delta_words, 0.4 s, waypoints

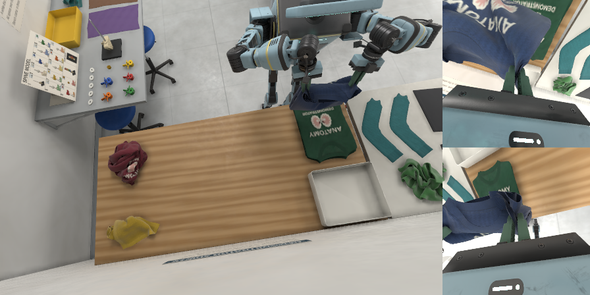R 298 888 569, 18 96 -20, -98 17 -6, 8. L 503 886 582, -17 92 -36, 98 20 4, 8. Base. Camera 1270, -8 94 32, 100 9 0

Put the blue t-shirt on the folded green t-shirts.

R left 2 near 1 tipaway 0 close 3 L left 1 near 1 tipaway 0 close 4 B478528554
